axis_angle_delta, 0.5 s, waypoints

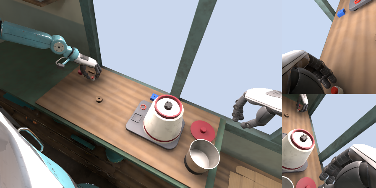R 526 -320 295, 0 -1 -100, 55 83 0, 7, tips 15 36 125, 24 57 126, 7 58 125. L 518 326 38, 3 -3 -100, -78 62 -4, 23, tips 15 -28 124, 23 -66 126, 6 -66 125. Base. Camera 165 -236 657, 53 37 -76, 63 -78 7

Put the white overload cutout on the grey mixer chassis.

right position: 0.0 0.0 0.0; thumb: 0.0 0.0 0.0; index: 0.1 -0.1 -0.1; middle: 0.0 0.0 0.0
left position: 0.0 0.0 0.0; rotation: 0.99 -0.13 -0.07 0.1; gripper: 1.1; thumb: 0.0 -0.5 0.0; index: 0.0 0.7 0.0; middle: 0.0 0.6 0.0
base: 0.0 0.0 0.0
